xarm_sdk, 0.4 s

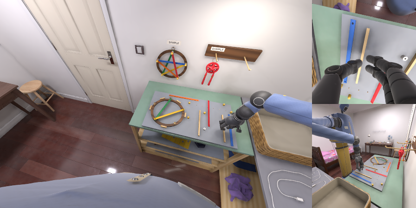R 670 -382 86, 16 -4 -99, -15 99 -6, 8, tips 0 -16 177, 15 15 178, -15 15 178. Base. Camera 129 12 887, 60 17 -78, 27 -96 -1
arm.set_servo_cartesian([670.5, -381.8, 85.8, -176.3, 8.7, -171.0])
arm.set_gripper_position(46)
arm.move_thumb(0.0, -15.9, 176.9)
arm.move_index(15.2, 14.9, 178.2)
arm.move_middle(-15.2, 14.8, 178.4)
base.move(0.0, 0.0, 0.0)

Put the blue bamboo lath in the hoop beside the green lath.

arm.set_servo_cartesian([660.9, -440.7, 74.9, -180.0, 0.4, -180.3])
arm.move_thumb(0.0, -15.7, 176.9)
arm.move_index(15.2, 15.1, 177.8)
arm.move_middle(-15.2, 15.0, 178.0)
base.move(-0.1, 0.0, 0.0)
